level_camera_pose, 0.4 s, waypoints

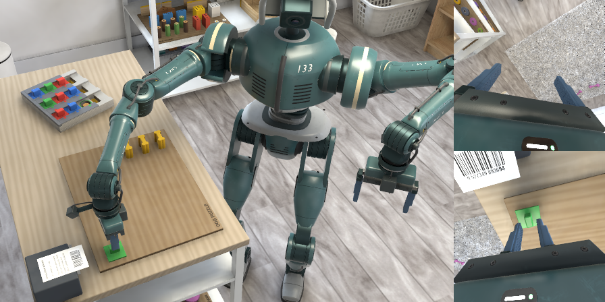R -277 1182 934, 0 100 1, -43 -1 90, 30. L 401 1006 926, 0 100 0, 96 0 -29, 110. Base. Camera 2092, 1 67 74, 100 -2 0
R431795483500600501457499590030 L600751481500600500596500471110 B500500500

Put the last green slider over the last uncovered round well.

R431802483499600500457500590012
